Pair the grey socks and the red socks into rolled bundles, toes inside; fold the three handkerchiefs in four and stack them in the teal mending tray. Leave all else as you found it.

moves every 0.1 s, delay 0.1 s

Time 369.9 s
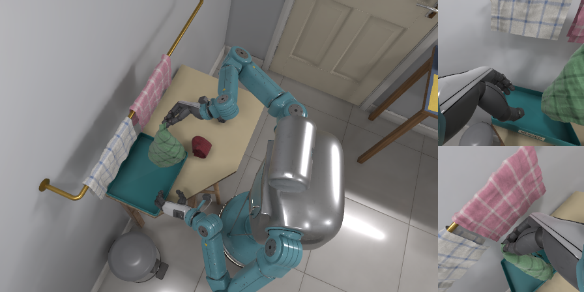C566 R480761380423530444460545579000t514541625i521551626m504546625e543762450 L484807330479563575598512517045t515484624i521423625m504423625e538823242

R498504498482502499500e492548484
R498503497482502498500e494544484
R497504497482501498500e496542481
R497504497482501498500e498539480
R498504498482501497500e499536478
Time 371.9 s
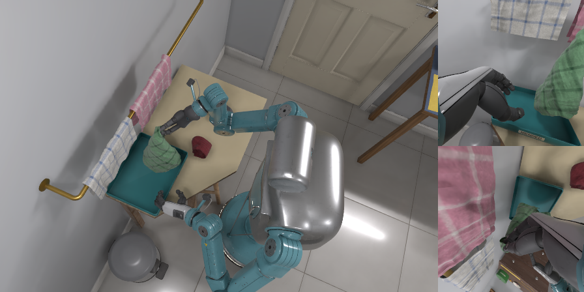C566 R476765376421487440480598505000t514541625i521551626m504546625e538815409 L484806330479563575598512517045t515484624i521423625m504423625e538823242

hold
hold
hold
hold
hold
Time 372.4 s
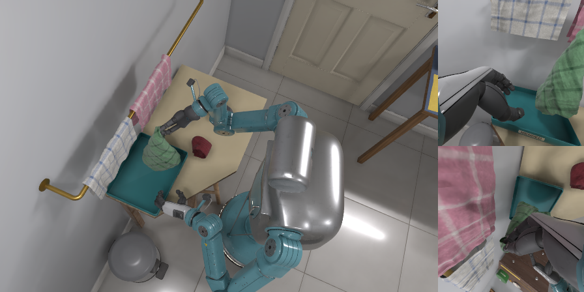C566 R476765376421487440480598505000t514541625i521551626m504546625e538815410 L484807330479563575598512517045t515484624i521423625m504423625e538823242

hold
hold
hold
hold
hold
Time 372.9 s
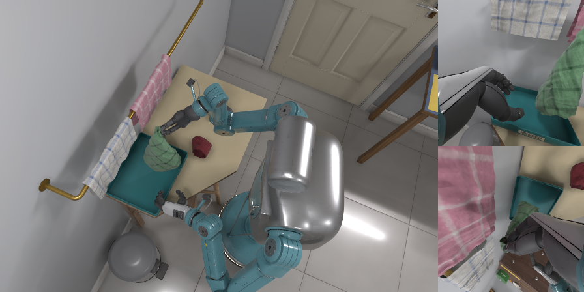C566 R476765376421487440480598505000t514541625i521551626m504546625e538815410 L484807330479563575598512517045t515484624i521423625m504423625e538823242

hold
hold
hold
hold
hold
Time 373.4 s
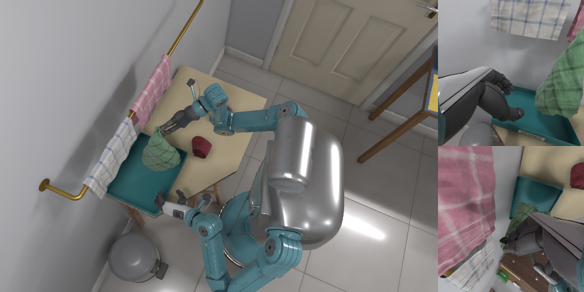C566 R476765376421487440480598505000t514541625i521551626m504546625e538815410 L484807330479563575598512517045t515484624i521423625m504423625e538823242

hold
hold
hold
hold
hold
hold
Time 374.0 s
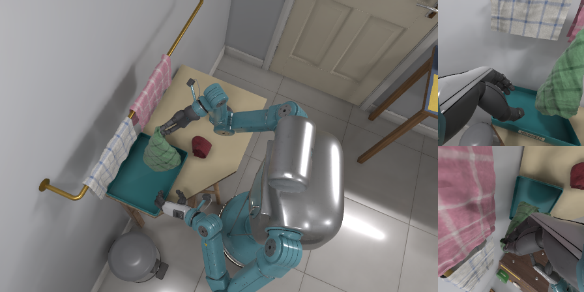C566 R476765376421487440480598505000t514541625i521551626m504546625e538815410 L484807330479563575598512517045t515484624i521423625m504423625e538823242

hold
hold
R501500502505500502500e501497510 L498500498
R502500505510499504500e502494521 L497500495499501500500
R502500506513498505500e503494523 L496500494
R502501506513498505500 L496500494498502500500
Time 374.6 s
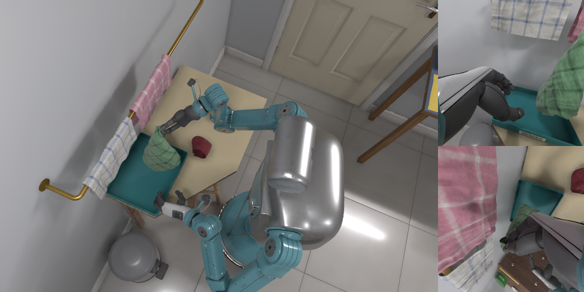C566 R476766377422489439477597512000t514541625i521551626m504546625e538813414 L483806329480563575598512517045t515484624i521423625m504423625e538823241

R502501506512498505500 L495500494
R502501506512498505500 L495500493499502501500
R502500506513498505500 L495500492499502501500
R502500505513498505500 L495500492498502501500
R502501506512499504500 L494500492498502500500
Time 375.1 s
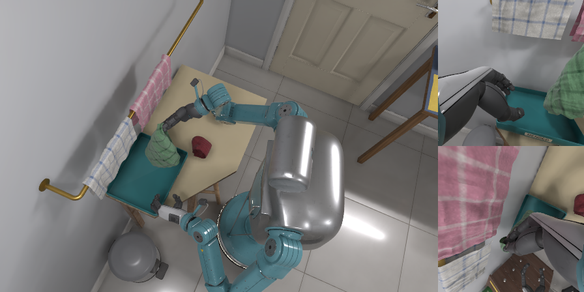C566 R478766380425497434468589533000t514541625i521551626m504546625e540811422 L481807326482565574598513513045t515484624i521423625m504423625e538820237

R502501506512498504500 L493499491498502501500
R502500506513498504500 L493500491498502501500
R502500505513498504500 L494500491498502501500
R502500505513498504500 L494500490498502500500
R502500506513497503500 L493500490498502501500
